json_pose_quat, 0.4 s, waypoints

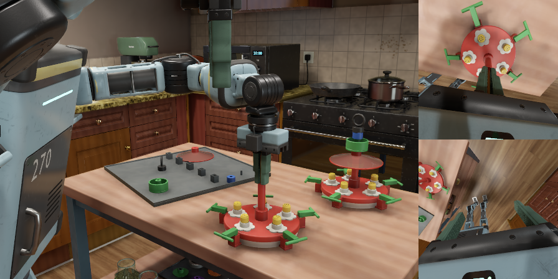R 422 -266 423, 0 0 -100, 0 -100 0, 110. L 536 121 137, 0 0 -100, 76 -65 0, 6. Base. Camera 399 -795 473, 2 97 -25, 100 -2 -2
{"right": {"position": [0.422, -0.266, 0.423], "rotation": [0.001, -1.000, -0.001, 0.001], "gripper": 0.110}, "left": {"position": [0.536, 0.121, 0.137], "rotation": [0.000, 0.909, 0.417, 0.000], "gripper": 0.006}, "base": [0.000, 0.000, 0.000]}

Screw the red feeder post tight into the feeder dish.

{"right": {"position": [0.423, -0.266, 0.423]}, "left": {"position": [0.536, 0.122, 0.132], "rotation": [0.001, 0.977, 0.213, 0.000], "gripper": 0.000}}
